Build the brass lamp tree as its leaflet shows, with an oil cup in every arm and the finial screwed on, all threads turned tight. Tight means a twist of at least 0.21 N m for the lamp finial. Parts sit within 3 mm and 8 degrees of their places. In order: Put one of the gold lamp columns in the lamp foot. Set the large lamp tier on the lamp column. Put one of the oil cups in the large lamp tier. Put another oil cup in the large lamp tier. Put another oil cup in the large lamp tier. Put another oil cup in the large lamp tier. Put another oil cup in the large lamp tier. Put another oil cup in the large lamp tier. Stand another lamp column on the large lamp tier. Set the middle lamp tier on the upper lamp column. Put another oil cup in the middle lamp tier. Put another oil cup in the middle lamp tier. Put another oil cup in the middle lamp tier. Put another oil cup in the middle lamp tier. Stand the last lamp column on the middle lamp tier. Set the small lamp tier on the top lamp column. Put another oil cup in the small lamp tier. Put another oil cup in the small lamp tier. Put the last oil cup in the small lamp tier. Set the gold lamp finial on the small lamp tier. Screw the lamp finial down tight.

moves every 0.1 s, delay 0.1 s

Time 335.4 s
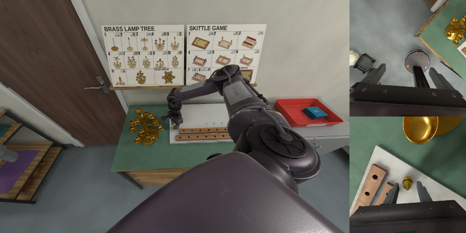C550 R501678373500600500438500578044e550560342 L399564264500600500578500563110e406493188 E461550

R500511499
R501503498
hold
hold
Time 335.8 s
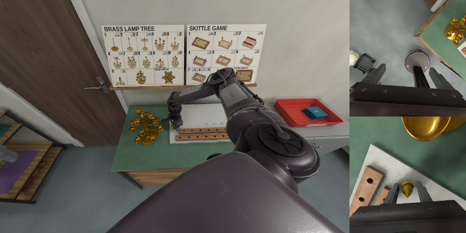C550 R501683373500600500437500578044e547562342 L399564264500600500578500563110e406493188 E461550

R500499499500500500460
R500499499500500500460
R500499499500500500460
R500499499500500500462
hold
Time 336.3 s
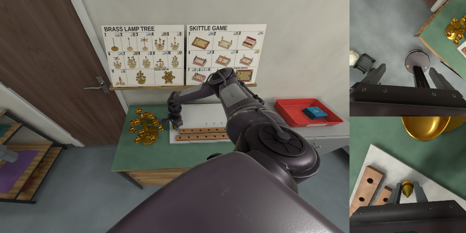C550 R501683373500600500438500578030e547562342 L399564264500600500578500563110e406493188 E461550

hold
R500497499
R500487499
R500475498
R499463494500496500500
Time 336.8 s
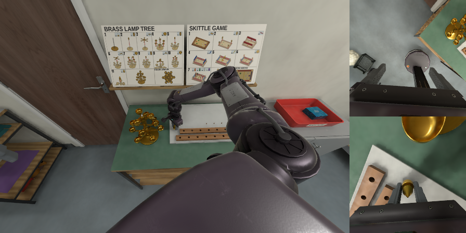C550 R501679373500600500437500578029e548561342 L399564264500600500578500563110e406493188 E461550

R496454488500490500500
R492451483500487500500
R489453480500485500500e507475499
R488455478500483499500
